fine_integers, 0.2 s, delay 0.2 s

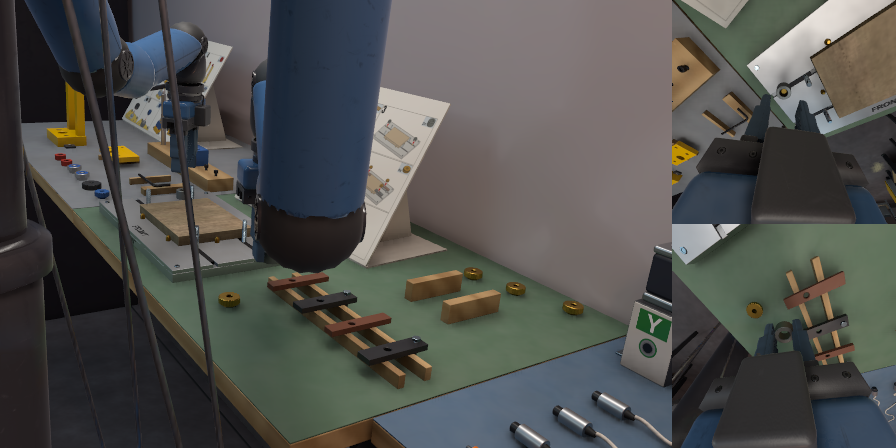R 342 17 84, -1 0 -100, 78 -63 0, 25. L 585 408 89, 0 0 -100, -93 -37 0, 38. Base. Camera -399 -516 429, 82 48 -31, 53 -85 8
34170,1680,8379,-28343,-13477,73,2491,58521,40765,8900,-25992,17620,-43,3752,0,0,0

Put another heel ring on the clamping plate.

42393,9630,8222,-28324,-13469,-35,26,58499,40789,8885,-26000,17625,-45,3752,-1,-6,0
